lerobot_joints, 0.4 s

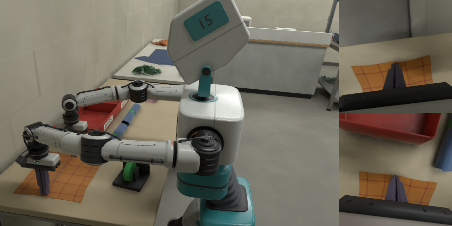R joints 89 2 -107 29 104 -81 -65, 636 -123 14, 0 0 -100, -100 -3 0, 2. L joints 91 9 -108 39 105 -80 -60, 630 146 14, 1 0 -100, 100 2 1, 2. Torso joints 296. Base. Camera 65 945 770, 11 -90 -42, -99 -15 5
{"right_j1.pos": 89.4, "right_j2.pos": 2.4, "right_j3.pos": -106.6, "right_j4.pos": 29.4, "right_j5.pos": 104.1, "right_j6.pos": -81.4, "right_j7.pos": -65.5, "right_grip.pos": 2, "left_j1.pos": 91.1, "left_j2.pos": 8.9, "left_j3.pos": -108.1, "left_j4.pos": 38.9, "left_j5.pos": 104.6, "left_j6.pos": -79.5, "left_j7.pos": -60.3, "left_grip.pos": 2, "t1.pos": 296.2, "forward.pos": 0.0, "left.pos": 0.0, "turn_left.pos": 0.0}

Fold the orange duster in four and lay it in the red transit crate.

{"right_j1.pos": 91.0, "right_j2.pos": 3.6, "right_j3.pos": -105.9, "right_j4.pos": 31.7, "right_j5.pos": 103.9, "right_j6.pos": -82.6, "right_j7.pos": -64.4, "right_grip.pos": 0, "left_j1.pos": 92.5, "left_j2.pos": 9.6, "left_j3.pos": -107.4, "left_j4.pos": 40.1, "left_j5.pos": 104.5, "left_j6.pos": -81.0, "left_j7.pos": -59.8, "left_grip.pos": 0, "t1.pos": 296.1, "forward.pos": 0.1, "left.pos": 0.0, "turn_left.pos": 0.0}
